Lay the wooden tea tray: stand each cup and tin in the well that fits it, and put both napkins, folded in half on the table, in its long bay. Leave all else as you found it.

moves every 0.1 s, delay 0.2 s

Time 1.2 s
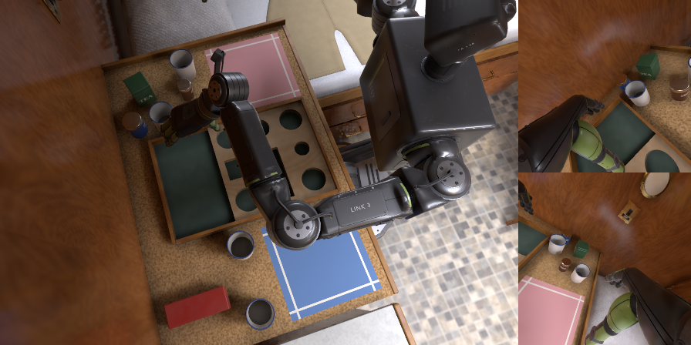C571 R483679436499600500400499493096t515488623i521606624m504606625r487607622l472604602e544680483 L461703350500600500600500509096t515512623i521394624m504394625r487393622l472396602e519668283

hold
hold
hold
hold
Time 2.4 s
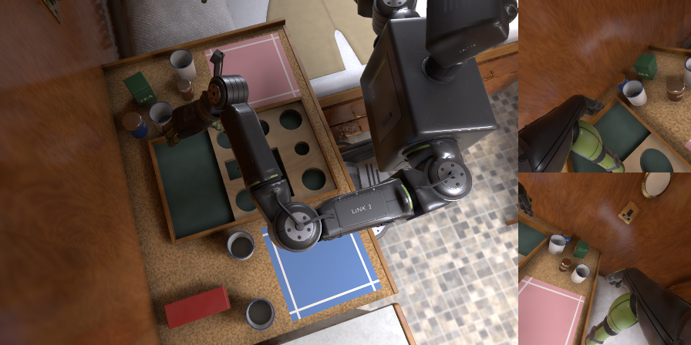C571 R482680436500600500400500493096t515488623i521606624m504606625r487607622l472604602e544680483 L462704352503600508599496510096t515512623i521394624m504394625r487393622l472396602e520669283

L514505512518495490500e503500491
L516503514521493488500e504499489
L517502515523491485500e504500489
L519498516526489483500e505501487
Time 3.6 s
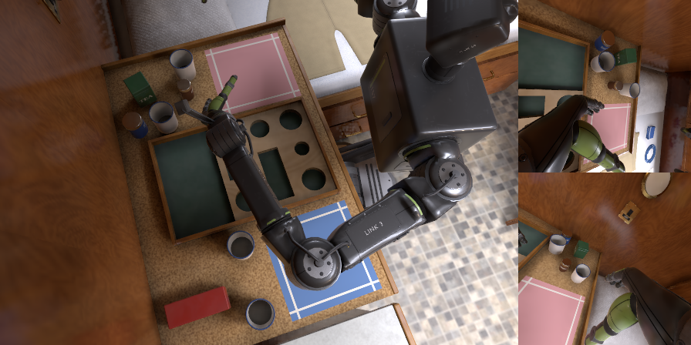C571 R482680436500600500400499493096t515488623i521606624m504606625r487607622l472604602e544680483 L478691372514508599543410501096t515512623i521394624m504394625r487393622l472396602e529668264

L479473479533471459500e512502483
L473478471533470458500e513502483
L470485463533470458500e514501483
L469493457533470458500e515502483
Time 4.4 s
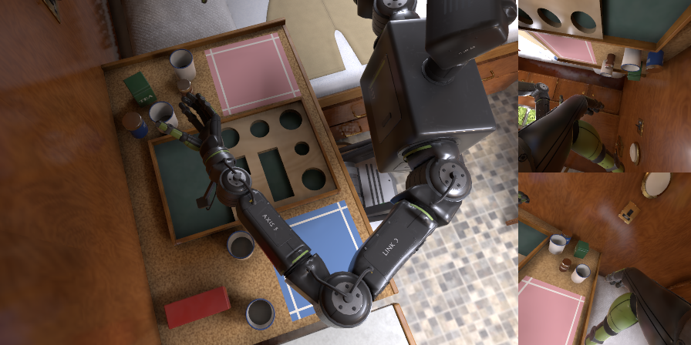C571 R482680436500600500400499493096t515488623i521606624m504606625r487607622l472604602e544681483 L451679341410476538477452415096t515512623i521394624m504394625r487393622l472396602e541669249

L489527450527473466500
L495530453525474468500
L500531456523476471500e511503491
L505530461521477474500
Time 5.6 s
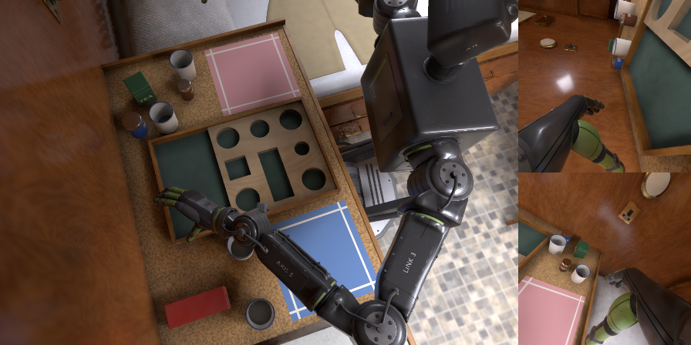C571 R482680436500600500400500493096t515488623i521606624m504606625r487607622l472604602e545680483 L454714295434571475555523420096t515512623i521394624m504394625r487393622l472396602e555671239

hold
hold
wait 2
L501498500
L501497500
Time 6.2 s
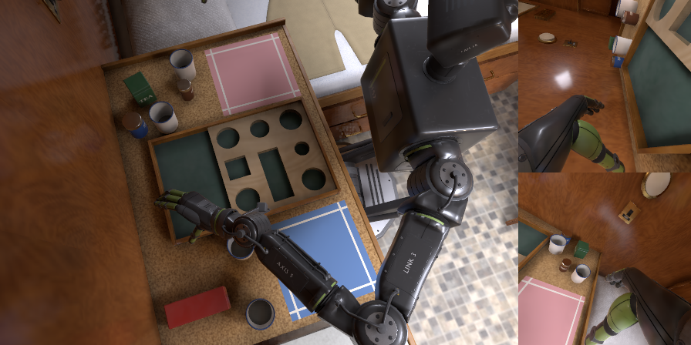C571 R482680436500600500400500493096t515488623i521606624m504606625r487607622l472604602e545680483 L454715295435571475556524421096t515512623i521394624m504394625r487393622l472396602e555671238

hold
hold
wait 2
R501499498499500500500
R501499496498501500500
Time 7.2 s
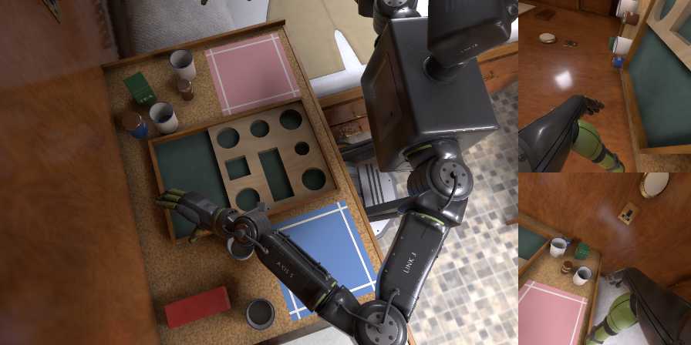C571 R482679433500600493400499495096t515488623i521606624m504606625r487607622l472604602e544680483 L454714295435571475556524421096t515512623i521394624m504394625r487393622l472396602e555671238

R500496479487504500500e500497500
R501497477485505498500e499499500
R501495474483506497500e498497499
R502493471481506496500e498497499
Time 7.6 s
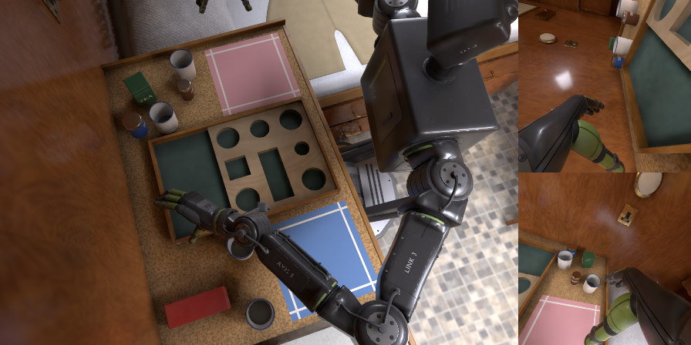C571 R482678423500597475400500501096t515488623i521606624m504606625r487607622l472604602e544679483 L454714295435571475556524421096t515512623i521394624m504394625r487393622l472396602e555671238

R503492469479507495500e500494500 L501498500
R505492469477508493500e500496500
R506490468476509491500e500494500
R507489467474510488500e499495500
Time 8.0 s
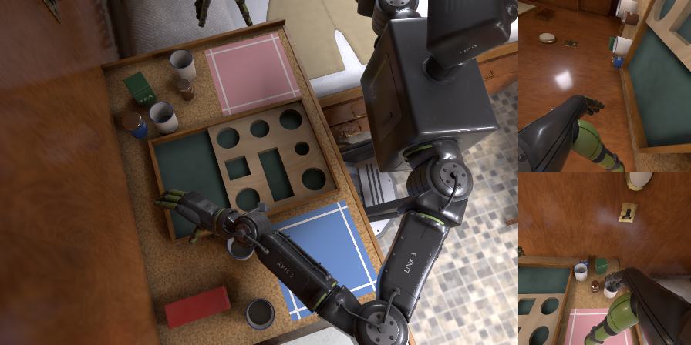C571 R483675409503584446401510510096t515488623i521606624m504606625r487607622l472604602e543677483 L454714295435571475556524421096t515512623i521394624m504394625r487393622l472396602e555670238

R507487466473510485500e499494501
R508486468472511482500e498495500
R508483469471512480500e500494500 Le500499500
R508483471470512477500e500495499
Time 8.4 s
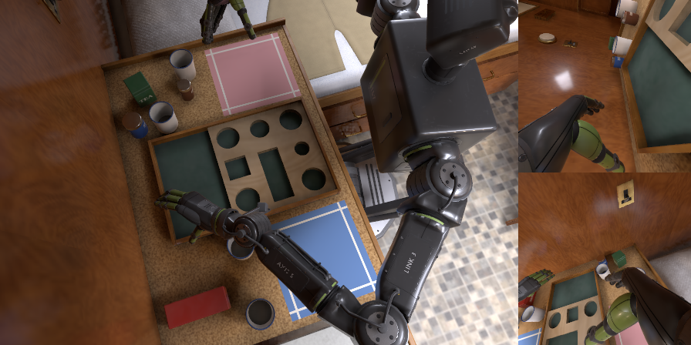C571 R486669394509555417408537515096t515488623i521606624m504606625r487607622l472604602e543675483 L454714295435571475556524421096t515512623i521394624m504394625r487393622l472396602e555670238

R507482474470512474500e500495499
R506482476470512471500e500493499
R505482479471513468500e501494501
R504482482471513466500e501493500
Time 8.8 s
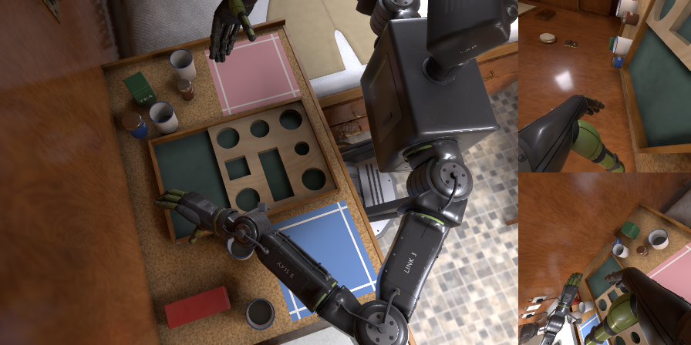C571 R488660381505510401433574504096t515488623i521606624m504606625r487607622l472604602e543672483 L454714295435571475556524421096t515512623i521394624m504394625r487393622l472396602e555671238

R503483485471512464500e501494500
R500485488472512461500e501493500
R498486490472511460500e501492500
R497489493473511459500e501494500
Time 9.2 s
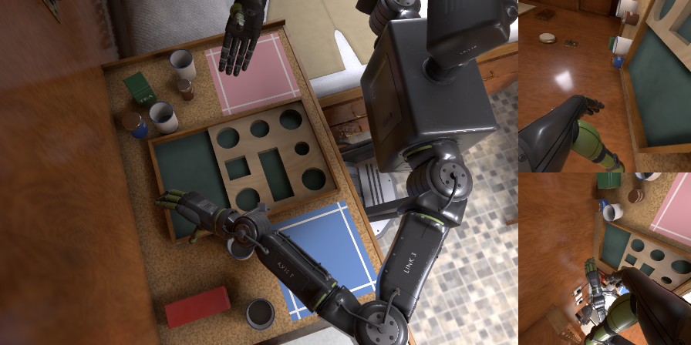C571 R488651374481471406479595475096t515488623i521606624m504606625r487607622l472604602e543669483 L454714295435571475556524421096t515512623i521394624m504394625r487393622l472396602e555671238

R495491496473510458500e501495500
R494494498473509457500e501496500
R493495499474509457500e502494501
R493497500475508458500e502494501
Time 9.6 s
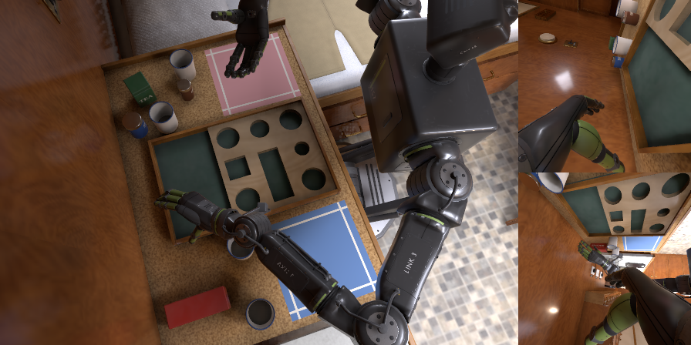C571 R484647372445461427529573439096t515488623i521606624m504606625r487607622l472604602e544666483 L454714295435571475556524421096t515512623i521394624m504394625r487393622l472396602e555671238

R493499501475507459500
R492501503475507459500
R492502504475507461500
R492502505476507463500
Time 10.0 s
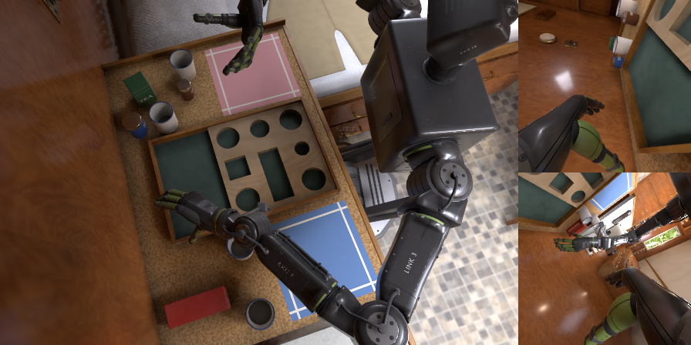C571 R479648373418482446552518416096t515488623i521606624m504606625r487607622l472604602e545663483 L454714295435571475556524421096t515512623i521394624m504394625r487393622l472396602e555671238

R492503506476506465500
R492504506476506467500
R492505506478506469500e502496501
R493504507479506471500e502492499
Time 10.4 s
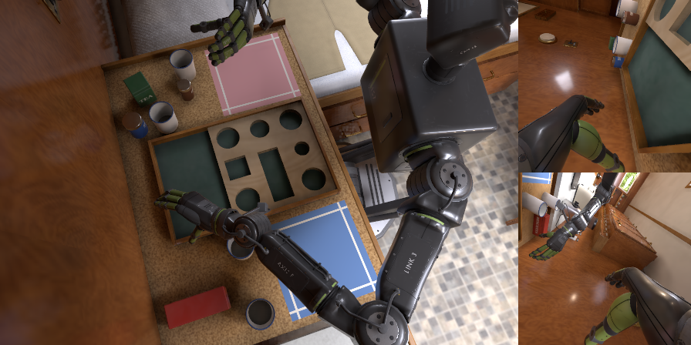C571 R475650376412512455538461416096t515488623i521606624m504606625r487607622l472604602e545662483 L454714295435571475556524421096t515512623i521394624m504394625r487393622l472396602e555671238

R494503507480506474500e502495500
R494504507481506477500e502497501
R494504507482505480500e501497500
R495503507484505482500
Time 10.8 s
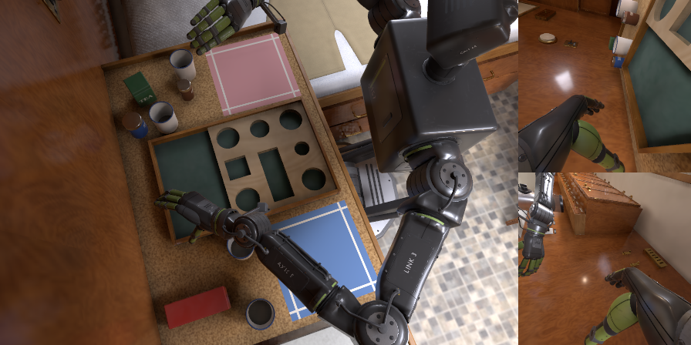C571 R471654379417534455508428431096t515488623i521606624m504606625r487607622l472604602e547660483 L454714295435571475556524421096t515512623i521394624m504394625r487393622l472396602e555671238

R495503507486505484500
R496502506488504487500e501498500
R497502505490504489500e501497500
R498501504492503492500e501497500
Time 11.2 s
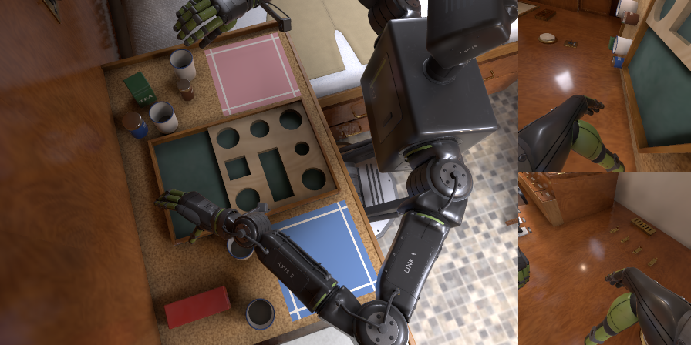C571 R469656382424543451484415449096t515488623i521606624m504606625r487607622l472604602e547659483 L454714295435571475556524421096t515512623i521394624m504394625r487393622l472396602e555671238

R499501503494502494500
R500500502496501497500
hold
R501499500
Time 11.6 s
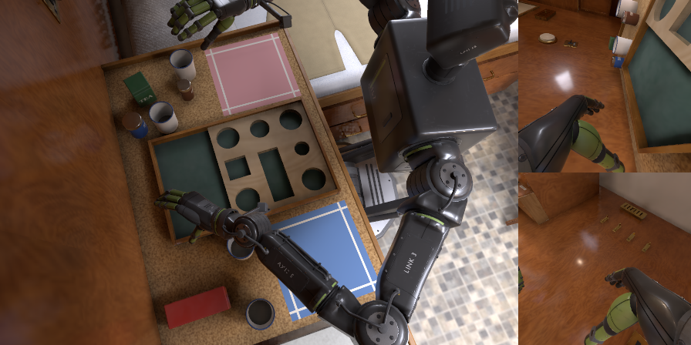C571 R468657383427546449474413458096t515488623i521606624m504606625r487607622l472604602e547659483 L454714295435571475556524421096t515512623i521394624m504394625r487393622l472396602e555671238

hold
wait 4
R503498500
hold
hold
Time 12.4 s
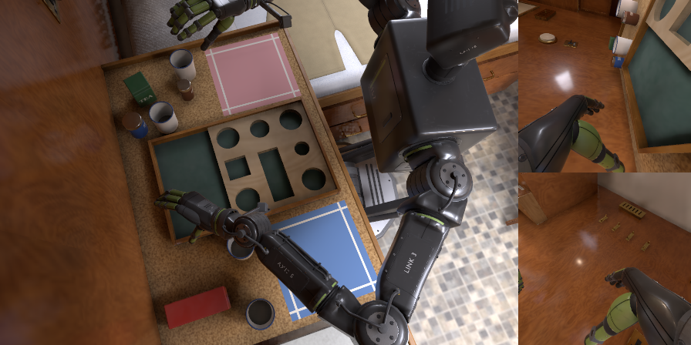C571 R468656383427546449475413458096t515488623i521606624m504606625r487607622l472604602e547659483 L454714295435571475556524421096t515512623i521394624m504394625r487393622l472396602e555671238

hold
R493497498500504496500t500506501i500494501m500493500r500493500l500495503 L503499490500502495500t500494501i500506501m500507500r500507500l500505503
R485497496500508492500t500512501i500488501m500488500r500488500l500491505 L504499481500504491500t500489501i500512501m500512500r500512500l500509505
R483497494501510490500t500512501i500486501m500488500r500488500l500491504 L504497476500504490500t500487501i500514501m500512500r500512500l500509504
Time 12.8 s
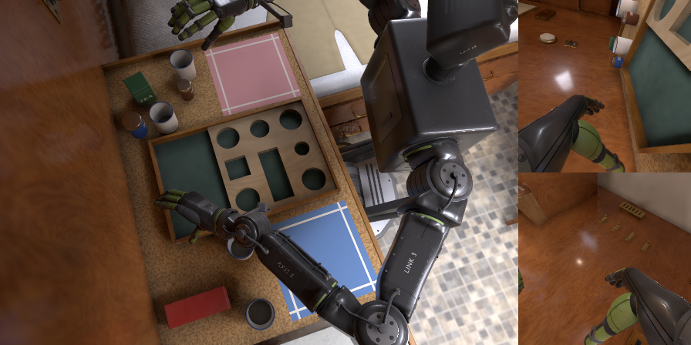C571 R467656383427547451472413459096t515489623i521604625m504605625r488605622l472603603e547657482 L455714294437573476556522420096t515511623i521396625m504395625r488395622l472397603e555669238

R484498494501510491500t500511500i500490500m500489500r500489500l501491504 L504497475500503490500t500494500i500505500m500501500r500506500l501505502
R485498495501510491500t500508501i500497500m500498500r500494500l501495502e490472481 L504497476500503490500t500491501i500503500m500502500r500506500l501504502e505491499
R483498496501510491500t500504500i500498500m500496500e491471479 L504498477500504489500t500496500i500503500m500505500e504505497
R476497494501513488500t500508500i500496500r500499500e488464468 L506498468500506485500i500503500m500505500e501512497
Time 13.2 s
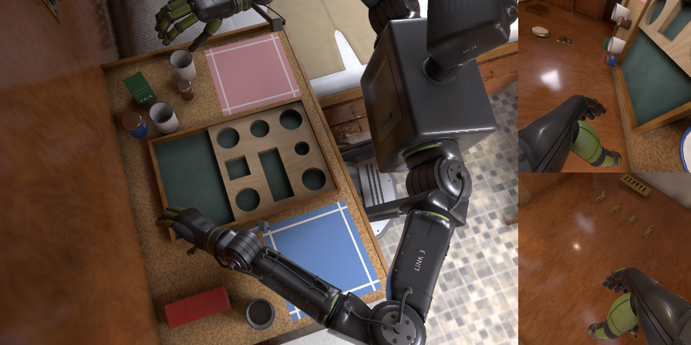C571 R459656380428558462454419463071t515504625i521590626m504591625r488590622l472592608e542645475 L457714283447582479554514417077t515498625i521408626m504404625r488407622l472406607e559661238

R466497491501518483500t500500499i500499500m500498500e485457454 L508498456501508479500i500501500m500501500
R462497490501521481500m500499500e482460445 L509499451501510477500t500490500i500505500m500502500
R463498489501521481500i500501500e480473445 L508501452501511477500t500501500i500501500
R468501491501519482500t500498500 L507505458501509479500i500499500
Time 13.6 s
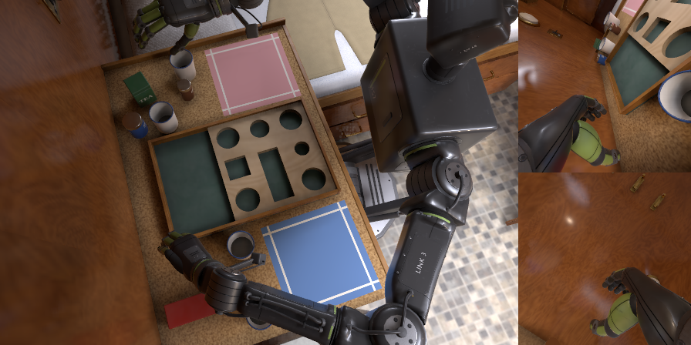C571 R446656377437575479429434477067t515507624i521588626m504589625r488589622l473591609e536629457 L461714266470594485546501411068t515493625i521411626m504409625r488410622l473408608e557664238

R473505493501518483500 L507510465500507482500
R475508494501516485500 L506512471500506484500
R474518493500514487500 L505512476499505487500
R474530493500512489500 L504510484499504491500
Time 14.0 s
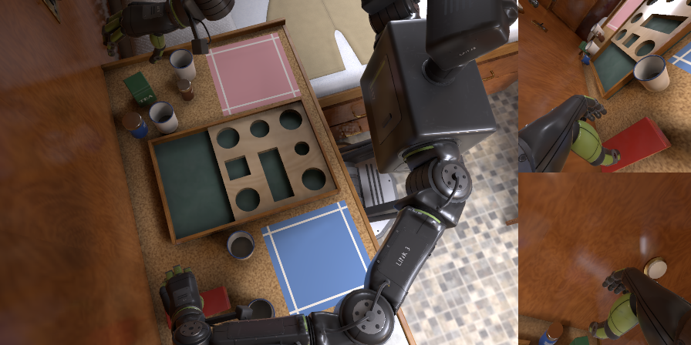C571 R433659373455589494411455498068t515505624i521588626m504589625r488589622l473591609e528625436 L464718249495599490534493406070t515496625i521411626m504411625r488410622l473408608e544667246

R478541495501509492500 L503505493
R484546496501507494500e475536482
R489548498500507495500e477539486
R490549499500506495500e482534483
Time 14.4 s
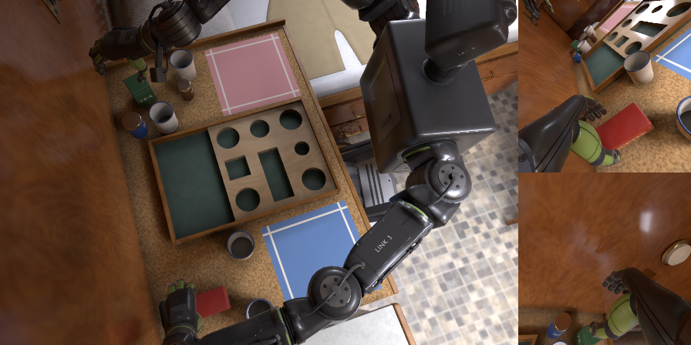C571 R423676370469595501406469511068t515505624i521588626m504589625r488589622l473591609e517636423 L465721244502600490530490405070t515496625i521411626m504411625r488410622l473408608e537669253

R489549498500506495500e486530477
R489549497500506495500
R490547497500506495500
R491542498500505495500
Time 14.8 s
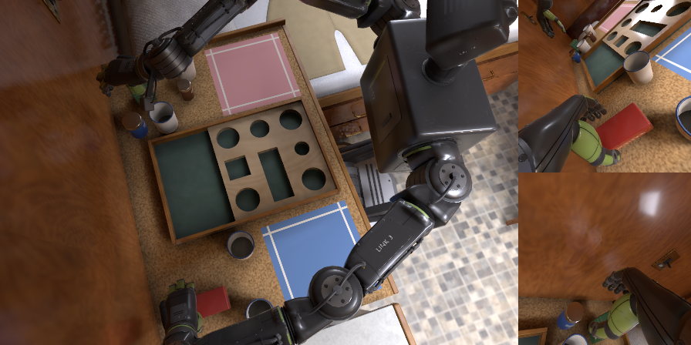C571 R418698369477597503405477520068t515505624i521588626m504589625r488589622l473591609e511650415 L466721245502599490530490405070t515496625i521411626m504411625r488410622l473408608e537669253

R493531499500504496500
R496520500
R500509501500501500500
hold
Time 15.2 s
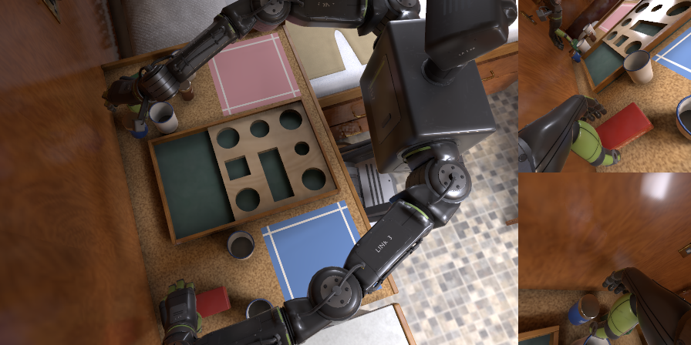C571 R415713368484599505405483526068t515505624i521588626m504589625r488589622l473591609e509661406 L465721244503599490530489405070t515496625i521411626m504411625r488410622l473408608e537669253

hold
hold
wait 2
R501499502 L503499503
hold
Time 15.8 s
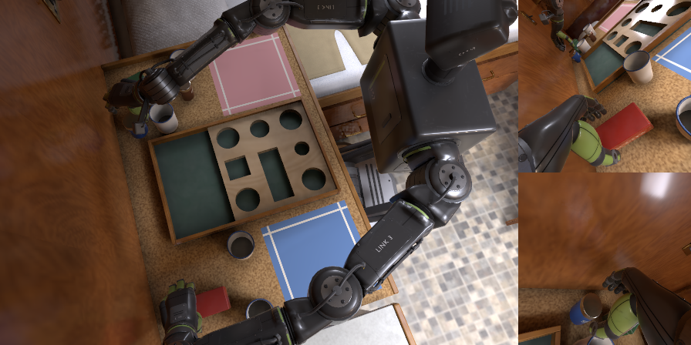C571 R415714368484599505405483526068t515505624i521588626m504589625r488589622l473591609e508662406 L465721244503599490530489405070t515496625i521411626m504411625r488410622l473408608e537669253

L503498502
R502498502
L502498502
hold
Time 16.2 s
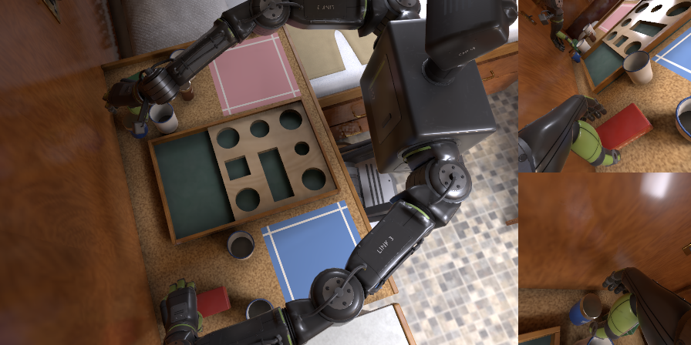C571 R415714368484599505405483526068t515505624i521588626m504589625r488589622l473591609e508662406 L466721245503599490530489405070t515496625i521411626m504411625r488410622l473408608e538669252

R501503499
R500510496
R500517495
R501520496500500501500
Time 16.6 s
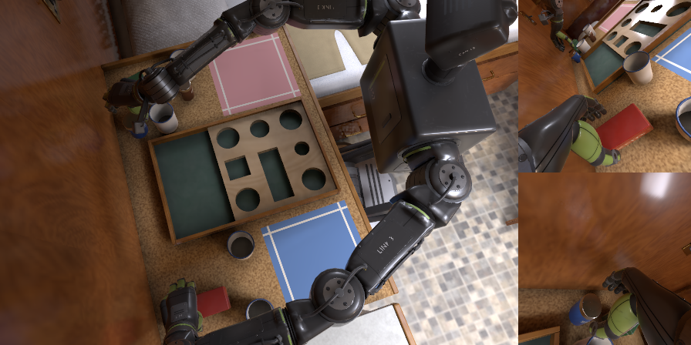C571 R414715368484599505405483526068t515505624i521588626m504589625r488589622l473591609e508664405 L466721245503599490530489405070t515496625i521411626m504411625r488410622l473408608e538669252

R502521498
R502518500e499520498
R502511502
R501504503
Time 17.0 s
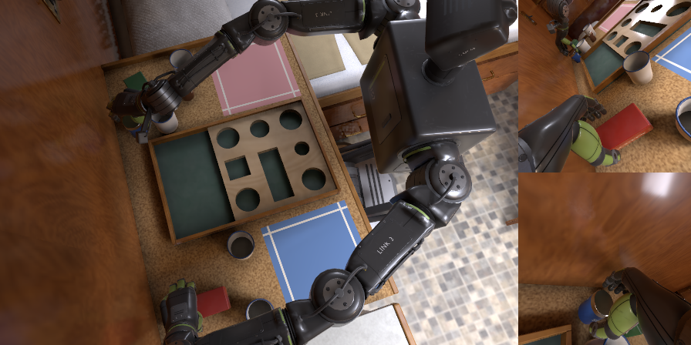C571 R414724366483598505405483526068t515505624i521588626m504589625r488589622l473591609e508670403 L466721245503599490530489405070t515496625i521411626m504411625r488410622l473408608e538669252

hold
hold
hold
R502499501
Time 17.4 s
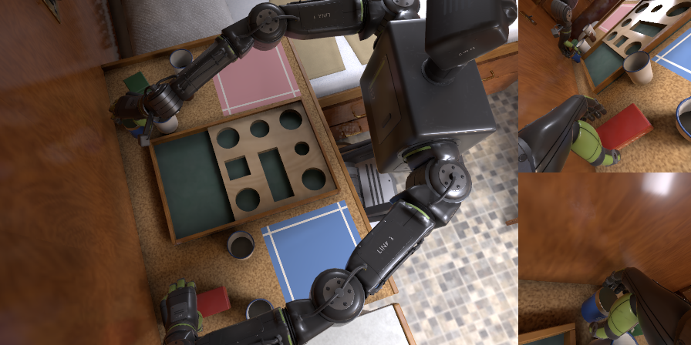C571 R414726366483598505405483526068t515505624i521588626m504589625r488589622l473591609e508672403 L466721245503599490530489405070t515496625i521411626m504411625r488410622l473408608e538669252

Rt500506500i500496500m500495500r500495500l500495501
hold
Rt500506500i500496500m500495500r500495500l500495500
Rt500505500i500496500m500501500r500495500l500496500
Rt500504500i500496500r500495500l500497500
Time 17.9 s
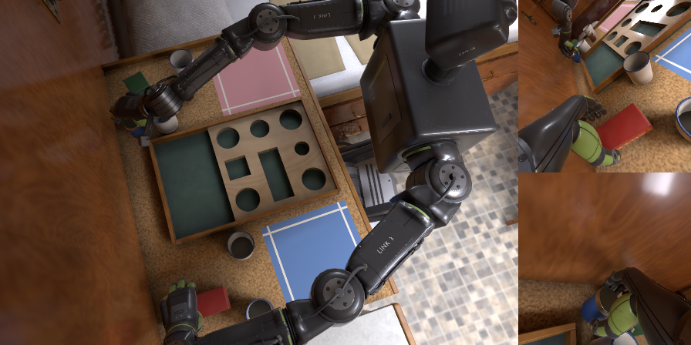C571 R414726366483598505405482526059t515510624i521584626m504585625r488584622l473585610e508672403 L466721245503599490530489405070t515496625i521411626m504411625r488410622l473408608e538669252

Rt500504500i500495500r500495500l500496500
Rt500504500i500501500r500495500l500496500
Rt500504500i500501500r500495500
Rt500503500i500502500r500495500l500496500
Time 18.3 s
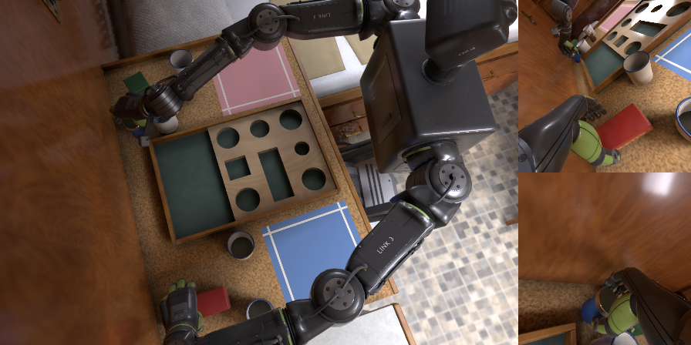C571 R414726366483598505405482526053t515515624i521581626m504587625r488578622l473580609e508672403 L466721245503599490530489405070t515496625i521411626m504411625r488410622l473408608e538669252

Rt500503500r500500499
Rt500502500i500498500m500499500r500503500l500503500
Rt500509499i500494500m500497500
Rt501516497i500491499m500495499
Rt501517497i500491499r500499500
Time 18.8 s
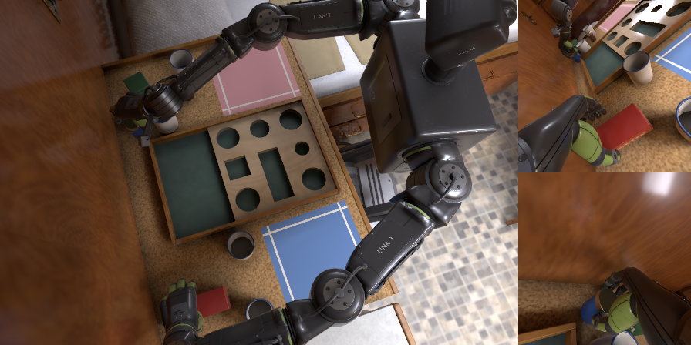C571 R414726366483598505405483526051t515518624i521582626m504586625r487578622l473579610e508672403 L466721245503599490530489405070t515496625i521411626m504411625r488410622l473408608e538669252

Rt501517496i500489498m500494499r500497499l500498500
Ri499488499l500497500
R502498501m500494500
R502497501t501517497i499489499
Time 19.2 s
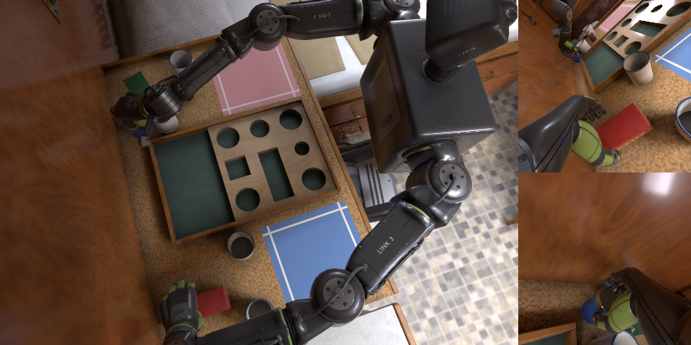C571 R414727366483598505405483526045t516521624i522579625m504584625r487578621l473580609e508672403 L466721245503599490530489405070t515496625i521411626m504411625r488410622l473408608e538669252

hold
hold
hold
hold
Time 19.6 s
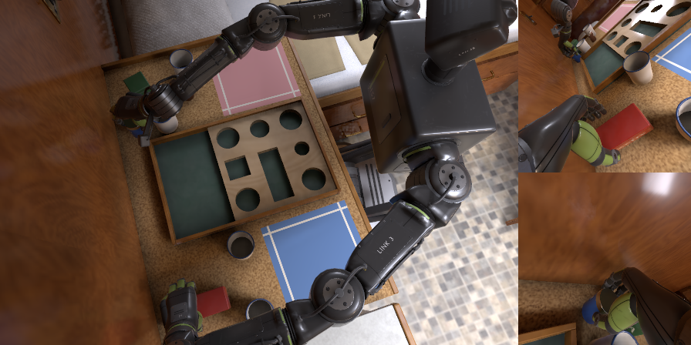C571 R414726366483598505405483526045t516521624i522579626m504584625r487578621l473578609e508672403 L466721245503599490530489405070t515496625i521411626m504411625r488410622l473408608e538669252

R502495502
R502485502
R502473502
R502459501
R505450501500499500500
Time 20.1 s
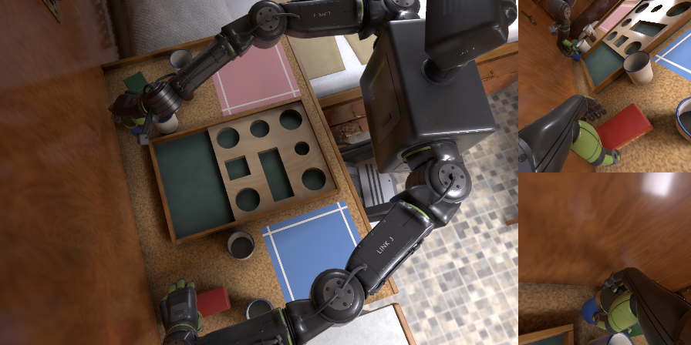C571 R414721366483598505405482526045t516521624i522579626m504584625r487578621l473578609e508669404 L466721245503599490530489405070t515496625i521411626m504411625r488410622l473408608e538669252

R517451502500495499500e503468519
R530459502500490499500e505464537
R540475503500486499500e507471547
R545489503500482498500e508481548
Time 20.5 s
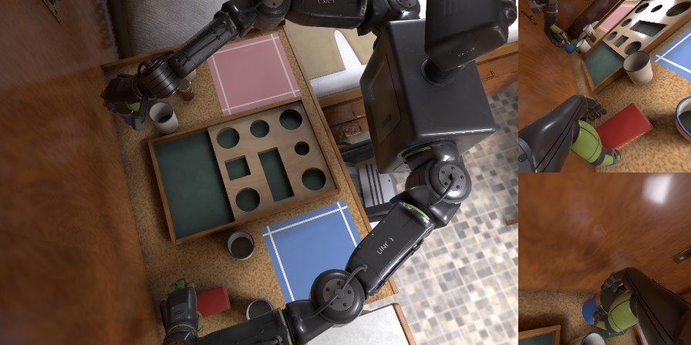C571 R420701366483598504403483519045t516521624i522579626m504584625r487578621l473578609e509655414 L466721245503599490530490405070t515496625i521411626m504411625r488410622l473408608e538669252

R550497503500480498500t500517496m501494499r501498500e511486548
R555499502500479498500
R557500501500478497500
R557499501500478497500
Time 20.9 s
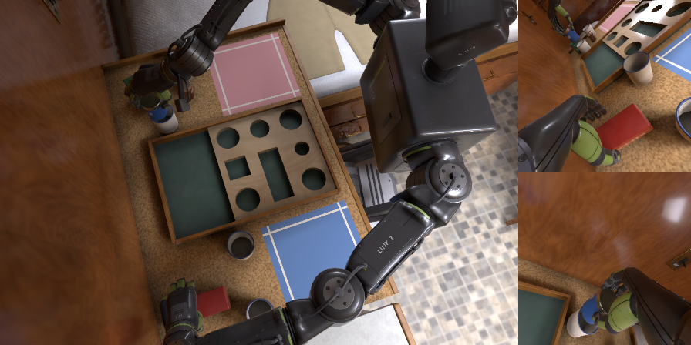C571 R441698367483599500402483491045t516521624i522579626m504584625r487578621l473578609e514647436 L466721245503599490530489405070t515496625i521411626m504411625r488410622l473408608e538669252

R557499501500478497500e516498535
R557500501500478497500e516498530
R557503501500478497500e516502529
R557506501500478497500e515505527
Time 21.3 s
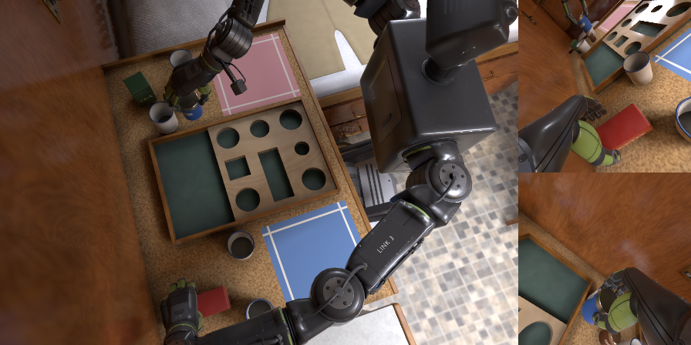C571 R466698367487599496410486460045t516521624i522579626m504584625r487578621l473578609e521646452 L466721245503599490530489405070t515496625i521411626m504411625r488410622l473408608e538669252

R555513501500479498500e512510524
R552520501500480498500e509513519
R548526500500482497500e506515516
R545528500500483498500e504517513
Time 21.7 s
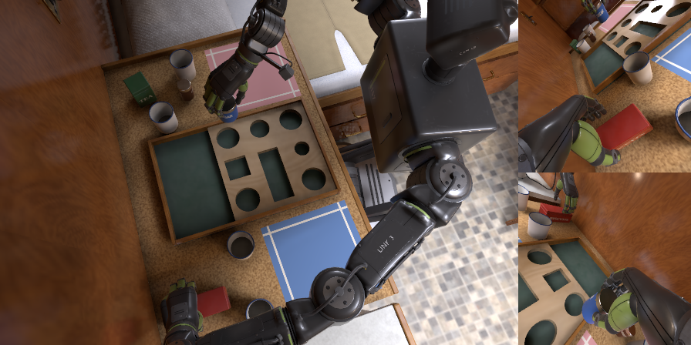C571 R489704368490599493426488434045t516521624i522579626m504584625r487578621l473578609e527650462 L466721245503599490530489405070t515496625i521411626m504411625r488410622l473408608e537669252

R536525501500486498500e503514510
R527518501500490498500e502509506
R516510501500494499500e501505503
hold
